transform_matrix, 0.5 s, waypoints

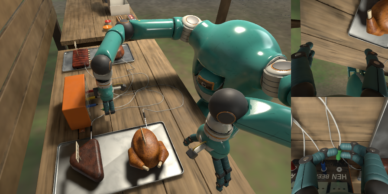R 588 -130 46, 4 -2 -100, 20 98 -1, 4, tips 0 -12 128, 12 9 130, -12 9 130. L 450 288 139, 0 0 -100, 0 -100 0, 126, tips 0 75 145, 12 -74 147, -12 -74 147. Base. Camera 716 423 641, -36 -63 -69, -86 51 -1
right matrix: -0.980 0.197 0.038 0.588 0.197 0.980 -0.015 -0.130 -0.040 -0.007 -0.999 0.046; gripper: 0.004; thumb: 0.000 -0.012 0.128; index: 0.012 0.009 0.130; middle: -0.012 0.009 0.130
left matrix: 1.000 0.000 -0.001 0.450 0.000 -1.000 0.000 0.288 -0.001 0.000 -1.000 0.139; gripper: 0.126; thumb: 0.000 0.075 0.145; index: 0.012 -0.074 0.147; middle: -0.012 -0.074 0.147
base: 0.000 0.000 0.000

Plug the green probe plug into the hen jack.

right matrix: -0.977 0.206 0.048 0.617 0.205 0.979 -0.015 -0.136 -0.050 -0.005 -0.999 0.040; gripper: 0.000; thumb: 0.000 0.001 0.119; index: 0.012 -0.001 0.123; middle: -0.012 -0.003 0.123
left matrix: 1.000 0.000 -0.001 0.450 0.000 -1.000 -0.001 0.288 -0.001 0.001 -1.000 0.140
